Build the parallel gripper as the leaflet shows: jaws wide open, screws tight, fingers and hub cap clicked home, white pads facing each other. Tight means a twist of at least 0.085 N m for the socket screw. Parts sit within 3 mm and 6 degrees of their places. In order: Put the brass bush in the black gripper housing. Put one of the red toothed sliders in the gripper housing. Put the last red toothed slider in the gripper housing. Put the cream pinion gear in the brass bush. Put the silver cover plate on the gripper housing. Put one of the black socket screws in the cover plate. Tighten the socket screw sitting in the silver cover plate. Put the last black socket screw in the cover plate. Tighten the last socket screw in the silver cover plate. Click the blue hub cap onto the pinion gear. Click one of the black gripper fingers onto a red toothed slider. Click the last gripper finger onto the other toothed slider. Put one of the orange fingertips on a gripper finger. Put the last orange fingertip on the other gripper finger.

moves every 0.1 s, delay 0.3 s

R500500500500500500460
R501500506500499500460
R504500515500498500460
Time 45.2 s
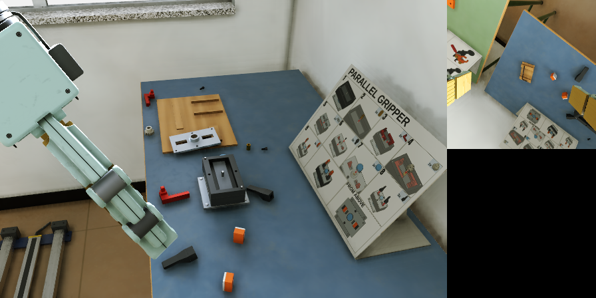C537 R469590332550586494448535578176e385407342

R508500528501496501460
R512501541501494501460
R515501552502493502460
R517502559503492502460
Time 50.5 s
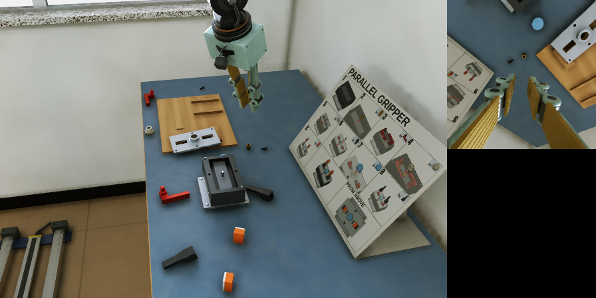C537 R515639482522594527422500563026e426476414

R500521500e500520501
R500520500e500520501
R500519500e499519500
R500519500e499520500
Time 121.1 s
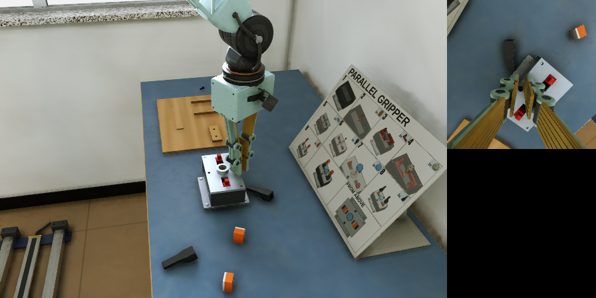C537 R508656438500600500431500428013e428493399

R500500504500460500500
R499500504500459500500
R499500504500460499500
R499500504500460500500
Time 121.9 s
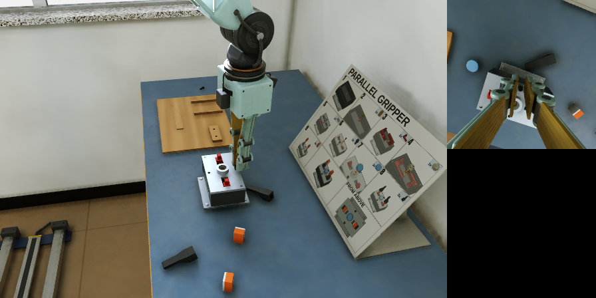C537 R508655442500600500554500416013e428494401

R496500502500460500500
R496500501500461500500
R496500501500462500500
R496499500500462500487
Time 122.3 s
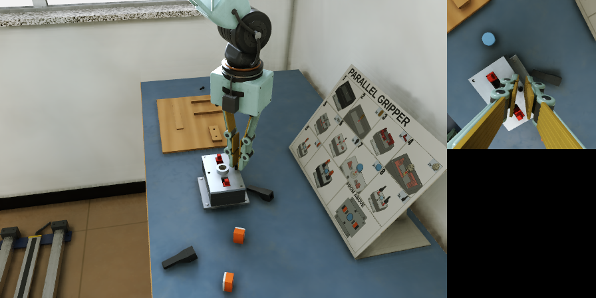C537 R507655443500600500593500464013e427494402

R498500500500472500500
R499500500500488500500
R500500500
hold
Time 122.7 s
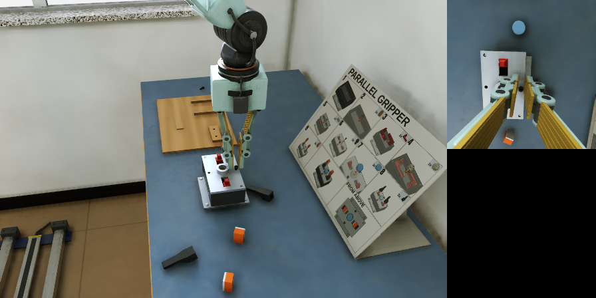C537 R505655443500600500599500513011e426493402

R501500500500511501500
R503500500500527500500
R504500500500537500500
R504500499501539499500
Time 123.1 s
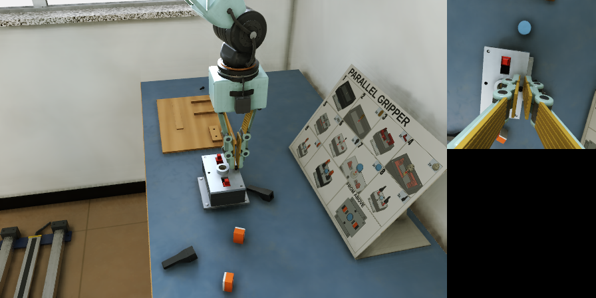C537 R505655443500600500599500512007e426494402

R504500499500539499500
R503500498500539499500
R503500498499540500500
R503500497500540500500
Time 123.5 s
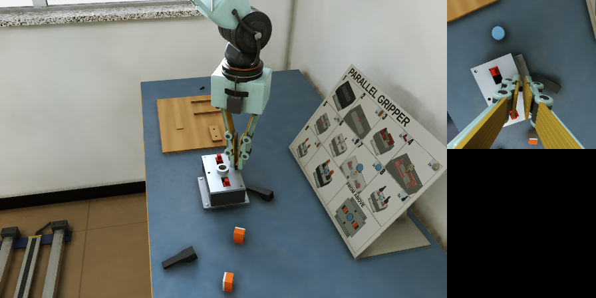C537 R507655443500600501589501455007e428494401

R502500497500540500500
R502500496499541499500
R501500496499541499500
R500500496499540500500
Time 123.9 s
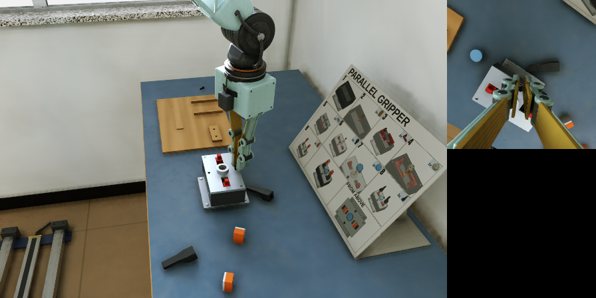C537 R508655441499600501546501411007e428495400

R500500496500540500500
R499500496500540501500
R499500496500540500500
R498500496499539501500
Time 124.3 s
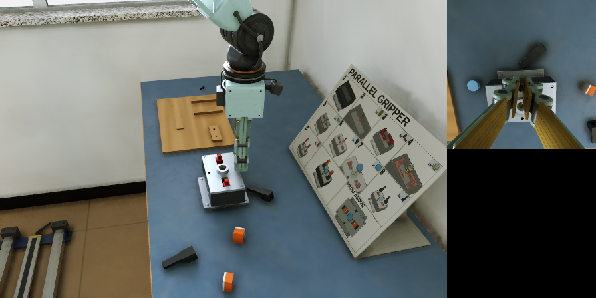C537 R509655440500600500484500401007e428494400

R498500497499539501500
R497500497500539501500
R497500498500539500500
R496500498500539500500
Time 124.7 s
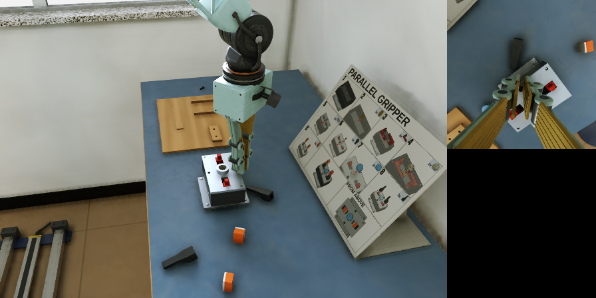C537 R508655438500600500430500429007e428493399

R497500499500532501510
R498500500500517501505
R500500500
hold
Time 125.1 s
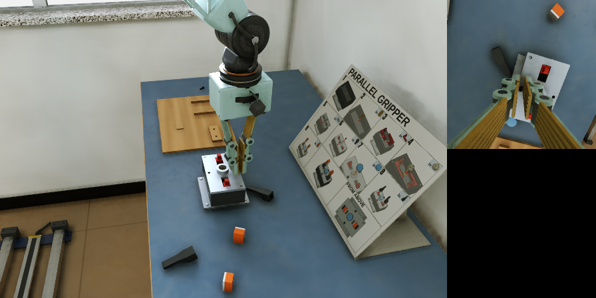C537 R506655437501600500403501478007e427492398

R501501500500493501500
R502500501500478500500
R503500501500465500500
R503500502500461500500
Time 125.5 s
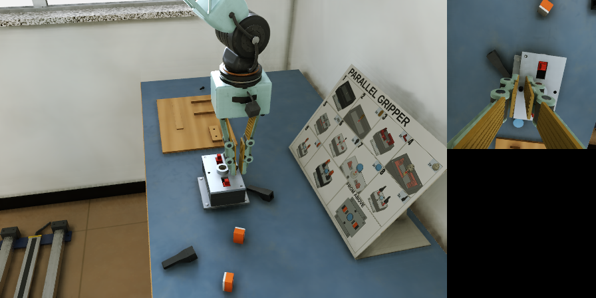C537 R507655437500600500402500478013e427492398

R503500502500461500500
R503500503500461500500
R503500504500461500500
R502500504500461500500
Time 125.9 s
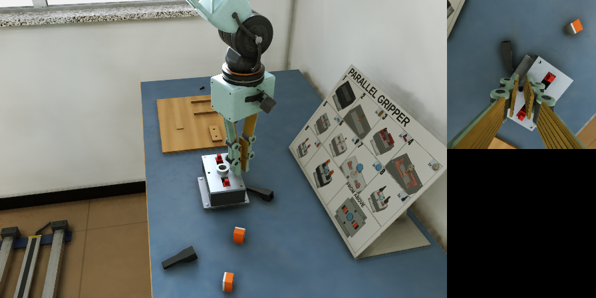C537 R508656438500600500430500429013e428493399

R501500504500460500500
R500501504500460499500
R499501504500460499500
R499500504500459500500
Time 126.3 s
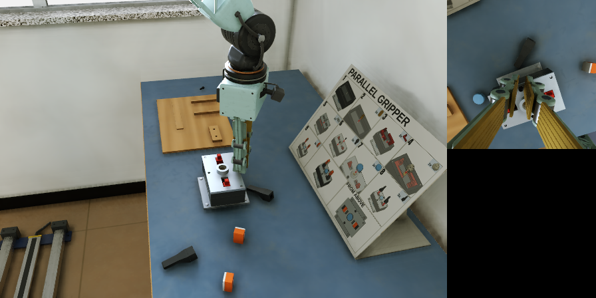C537 R509655440500600500484500401013e428494400

R499500504500459500500
R498500504500460500500
R497499504500460500500
R497500503500459500500
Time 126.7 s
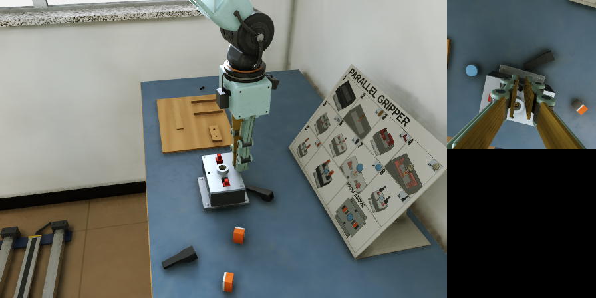C537 R509656441500600500546500411013e428494401

R497500502500460500500
R496500502500461500500
R496500501500461500500
R496500500500461500500
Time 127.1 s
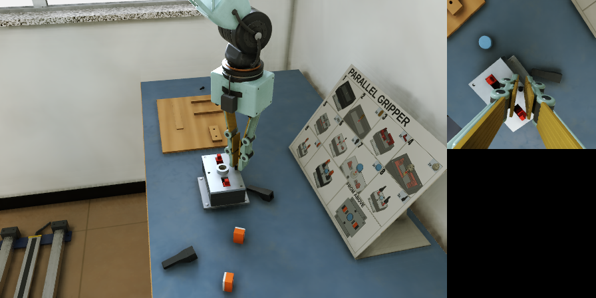C537 R507655443500600500589500455013e427494402

R497500500500464500487
R498500500500479500500
R499500500500493500500
R500500500
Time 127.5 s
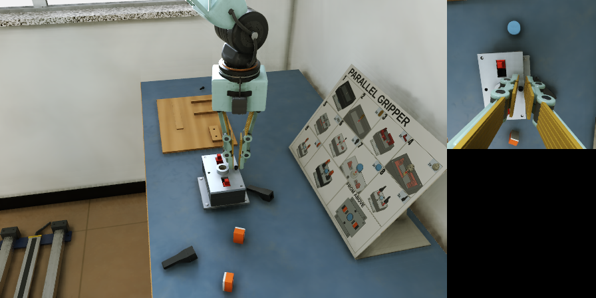C537 R505656443500600500599500513013e426493402

hold
hold
hold
hold
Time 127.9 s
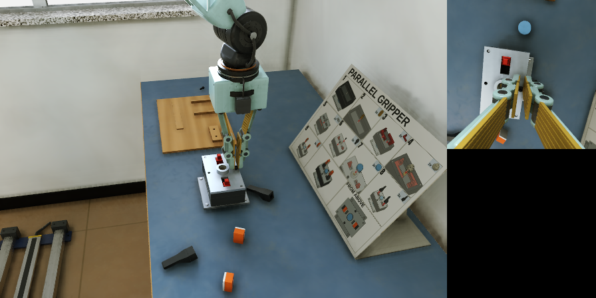C537 R505656443500600500598500519007e426493402

R502500500500517500500
R504500500500534500500
R504500500500539500500
R504500499500539499500
R504500498500539499500
R503500498500539499500
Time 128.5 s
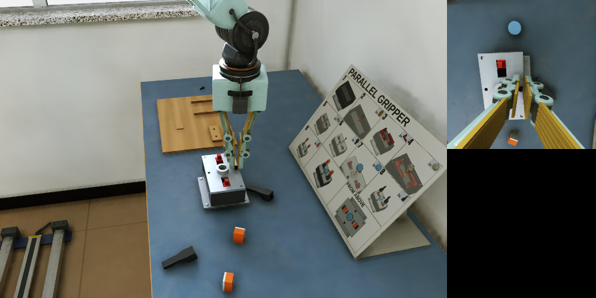C537 R506656443499600500599501485007e427494402

R503500497500540499500
R503500497500540500500
R502500496499541500500
R501500496499541500500
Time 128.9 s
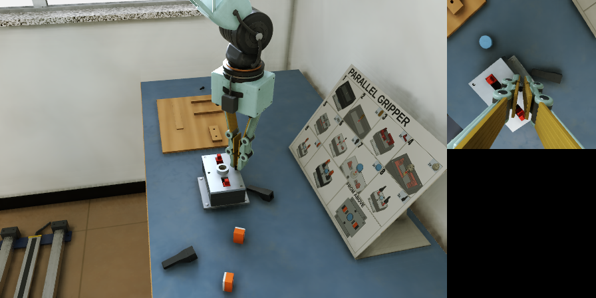C537 R508656442500600500572500431007e428494401

R501500496499540499500
R500500496500540500500
R500500496500541501500
R499500496500540500500
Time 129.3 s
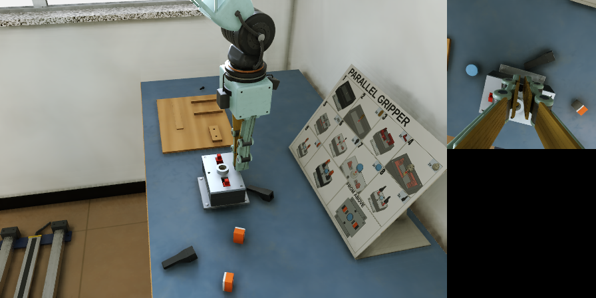C537 R509656441500600500517500401007e428494400

R498500496499539500500
R498500497499539501500
R498500497500539501500
R497500498500539501500
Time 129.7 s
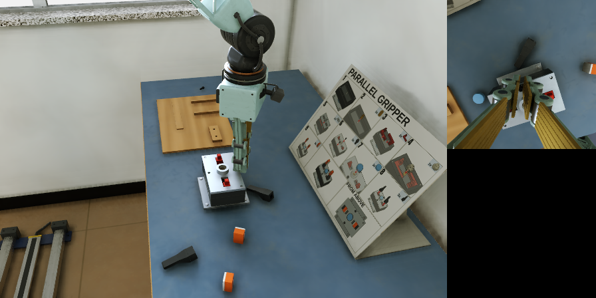C537 R508656439501600501456501410007e428493399

R497500498500539500500
R496500499500538501510
R497500499500526501505
R499500500500510501500
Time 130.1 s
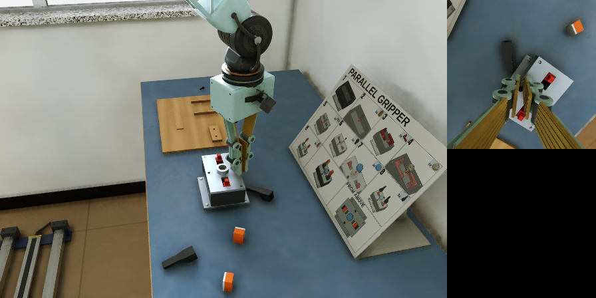C537 R507656437501600500412501452007e427493398

hold
hold
R501500500499488500500
R503500501499471500500
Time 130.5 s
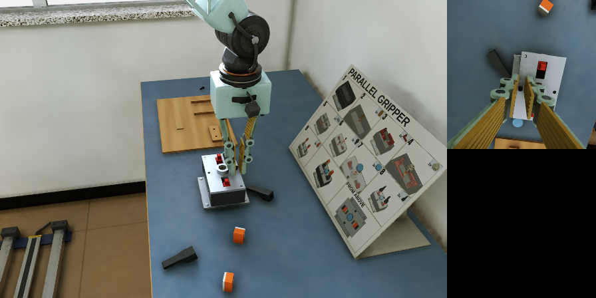C537 R506656437500600500402500482013e427492398

R503500502500463500500
R503500502500461500500
R503500502500461500500
R503501503500461500500
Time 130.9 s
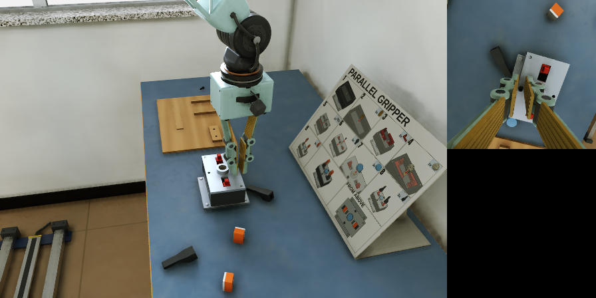C537 R507656438500600500411500454013e427493399

R503500504500461500500
R502500504500461500500
R501500504500460500500
R500500504500459500500
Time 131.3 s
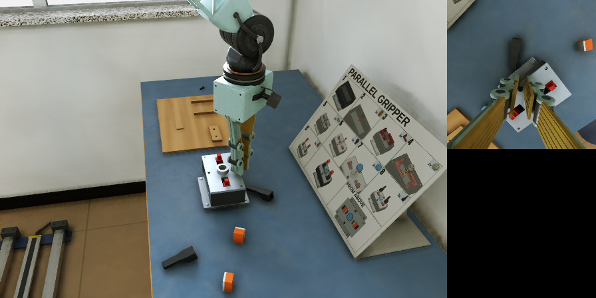C537 R508656439500600500453500412013e428494400

R499500504500460500500
R499500504500460500500
R498500504500459500500
R497501504500459500500
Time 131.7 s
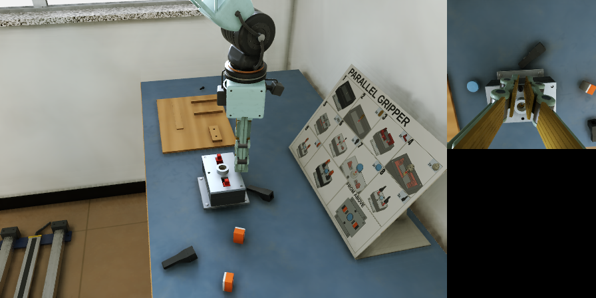C537 R509656440500600500514500401013e428495401

R497500503501460500500
R497500503501460500500
R497500502500460500500
R496500502500461500500
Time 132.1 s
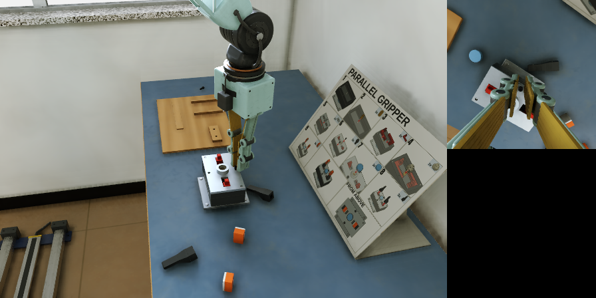C537 R508656442500600500570500429013e428494401

R496500501500462500500
R496500500500462500500
R497500500500469500487
R499499500500484500500
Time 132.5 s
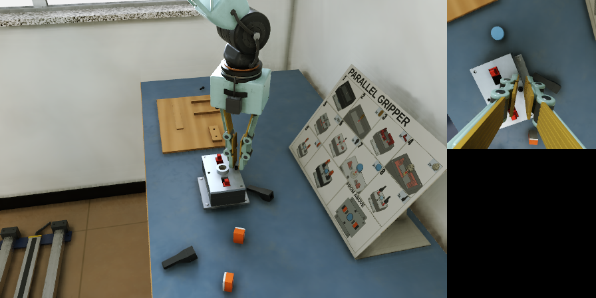C537 R506656443500600500598500483013e427494402

hold
hold
hold
hold
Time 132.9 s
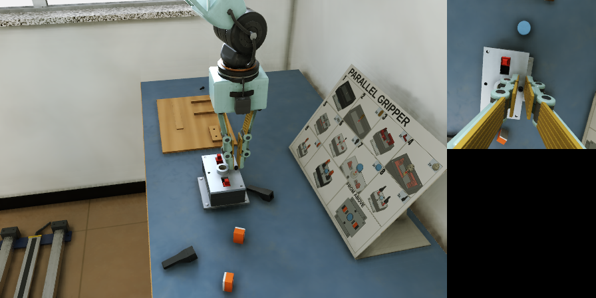C537 R505656443500600500598500519008e426493402

R501500500500508500500
R503500500500524500500
R504500500500535500500
R504500499500538499500
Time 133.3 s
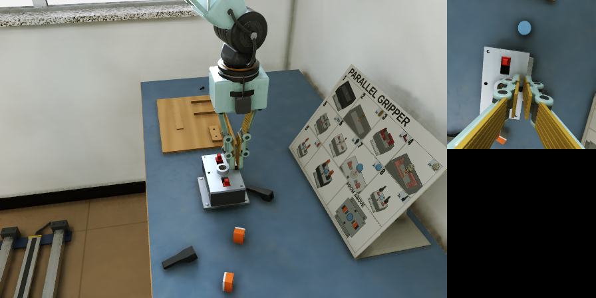C537 R505656443500600500598500517007e426494402

R504500498500539499500
R503500498500539499500
R503500497499540500500
R503500497499540500500
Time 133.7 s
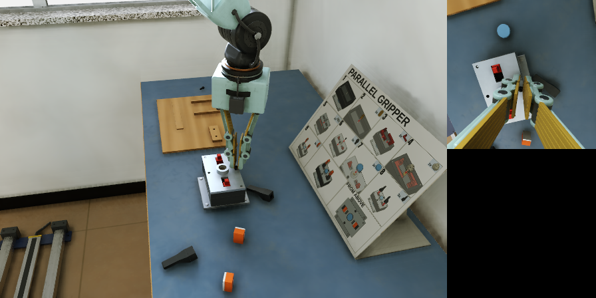C537 R507656443500600500594501465007e428494401

R502500496499540500500
R501500496500541499500
R501500496499541499500
R500500496499540500500
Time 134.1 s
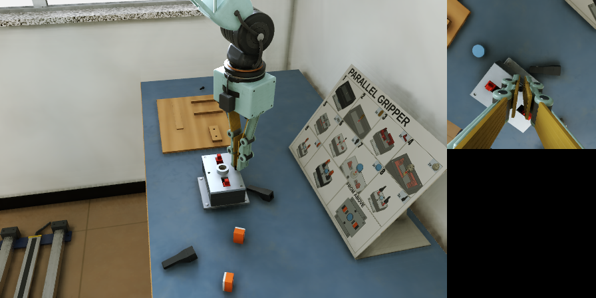C537 R508656442499600500555501417007e428495401

R500500496499540501500
R499500496500540501500
R499500496500540500500
R498500496499539500500
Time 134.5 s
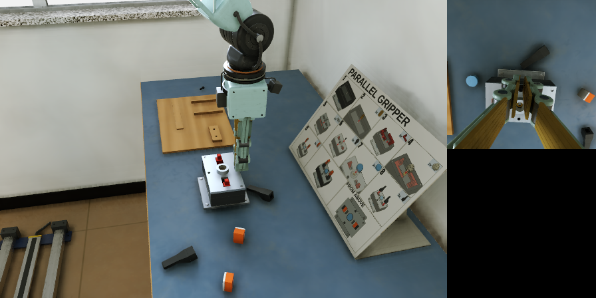C537 R509656440500600500495500400007e428494400

R498500497499539501500
R497500498500539501500
R497500498500539501500
R496500498500539500500
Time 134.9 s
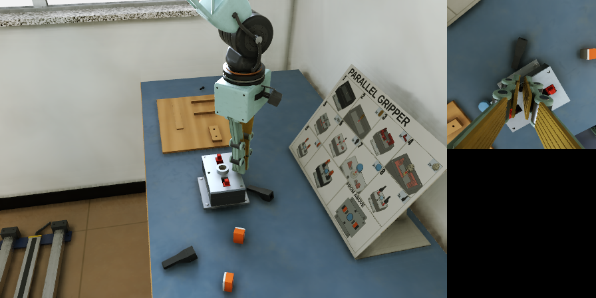C537 R508656438501600500438501422007e428493399

R497501499500535501500
R498500500500520501500
hold
hold
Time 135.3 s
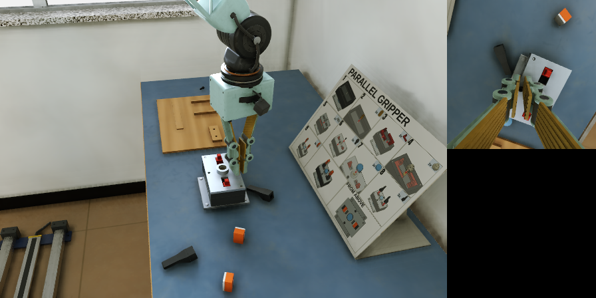C537 R507656437501600500404501471007e427492399

R500501500500500499510
R500501500500500499505
hold
hold
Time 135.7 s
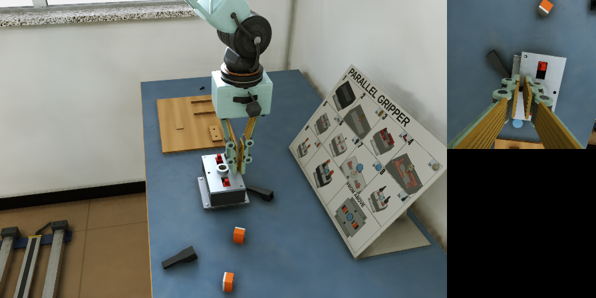C537 R506656437500600500402500481007e427493399

R500500500
R501499500500490500500
R503499501500473500500
R504500502500463501500
